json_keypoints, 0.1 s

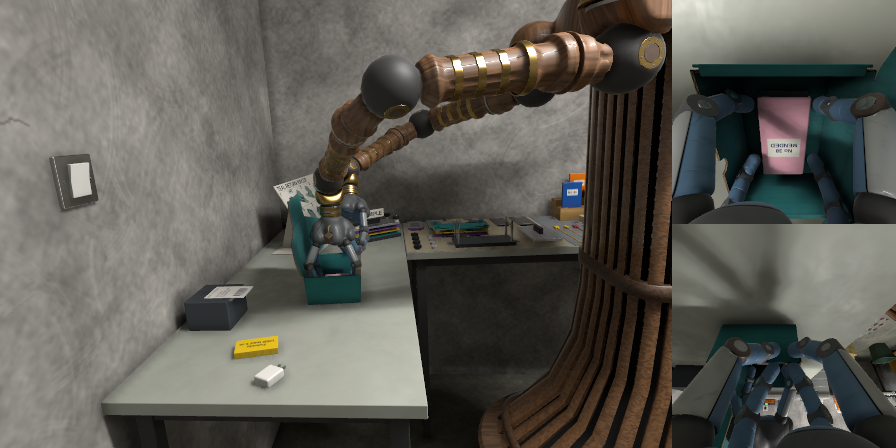R 660 -120 879, -3 54 -84, -74 55 39, 25, tips 0 -22 179, 21 0 178, -2 23 180, -24 1 180. L 699 22 838, 1 1 -100, 66 75 1, 117, tips 0 67 178, 68 -1 178, 0 -69 179, -68 0 179. Base. Camera 532 1135 1236, 13 -97 -21, -99 -12 -8
{"right": {"points": [664.0, -184.8, 979.6, 676.5, -131.9, 870.2, 643.3, -107.3, 887.5], "thumb": [0.0, -21.6, 178.8], "index": [21.4, -0.1, 178.5], "middle": [-2.3, 22.8, 179.7], "ring": [-23.9, 1.3, 179.7]}, "left": {"points": [697.5, 21.9, 958.1, 744.5, 73.6, 839.0, 653.8, -28.6, 837.3], "thumb": [0.0, 67.2, 178.4], "index": [68.2, -0.6, 178.3], "middle": [0.1, -69.1, 178.9], "ring": [-67.9, 0.1, 178.6]}, "base": [0.0, 0.0, 0.000]}

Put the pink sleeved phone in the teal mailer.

{"right": {"points": [664.3, -185.9, 974.4, 675.1, -133.9, 864.9, 644.6, -111.0, 880.4], "thumb": [0.0, -21.4, 179.1], "index": [21.7, 0.0, 178.7], "middle": [8.7, 18.8, 177.7], "ring": [-20.4, -8.8, 178.1]}, "left": {"points": [698.9, 23.5, 959.3, 738.0, 66.6, 839.3, 660.4, -20.2, 839.4], "thumb": [0.0, 56.2, 178.4], "index": [56.2, 0.4, 178.3], "middle": [0.1, -57.1, 178.9], "ring": [-55.9, 0.1, 178.6]}}
